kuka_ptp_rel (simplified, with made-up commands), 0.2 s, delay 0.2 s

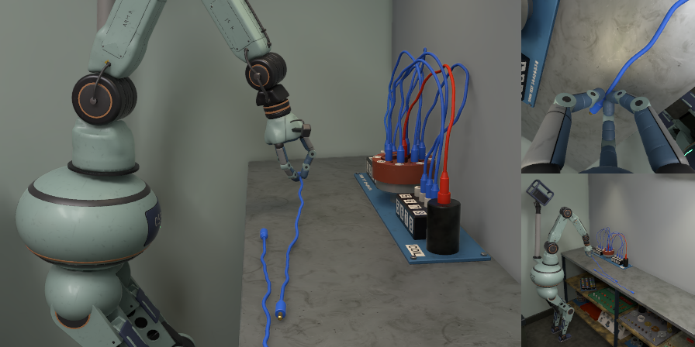R joints 9 15 128 20 16 151, 411 -48 74, 24 4 -97, -97 -3 -24, 1, tips 0 -14 146, 4 3 146, -6 4 143. Torso joints 276. Base. Camera 331 -1387 432, 0 97 -25, 100 -1 -5

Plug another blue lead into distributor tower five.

PTP_REL {A1 -2.54, A2 -0.86, A3 1.63, A4 -5.16, A5 -9.79, A6 -1.75}
GRIP(12.4)
SET_thumb({thumb_x 0.0, thumb_y 5.9, thumb_z -4.3})
SET_index({index_x -5.9, index_y -3.5, index_z -7.5})
SET_middle({middle_x 6.3, middle_y -3.6, middle_z -6.2})
